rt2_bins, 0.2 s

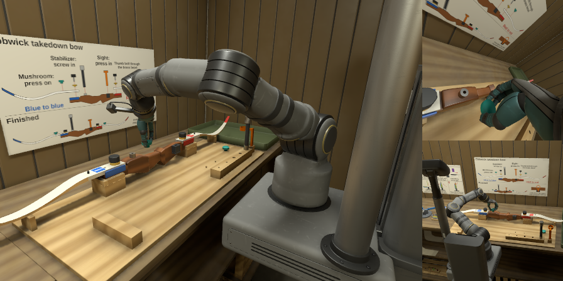R 530 54 150, 0 -1 -100, 54 -84 0, 24, tips 13 21 104, 21 57 105, 4 57 105. Base. Camera -30 577 388, 50 -82 -29, -85 -53 3

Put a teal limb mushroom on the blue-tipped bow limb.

0 139 163 133 129 128 134 227 128 128 128 128 128 128 128 128 128 128 128 128
